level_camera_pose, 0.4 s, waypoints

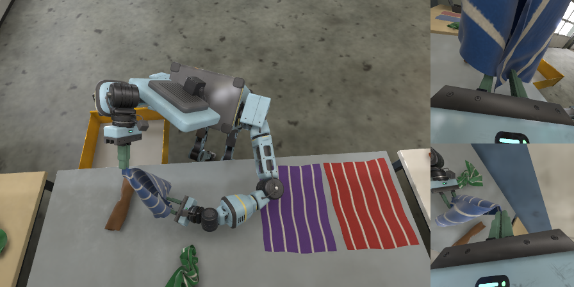R -313 664 267, -11 61 -79, -31 -77 -56, 2. L -261 1028 228, -91 21 36, 37 -1 93, 32. Base. Camera 2000, -4 89 45, 100 5 0
R422666317489561421469423444002 L435757307409521536537499593032 B500500500

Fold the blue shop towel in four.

R422666317489561421469423445000 L435757307409521536537499593019
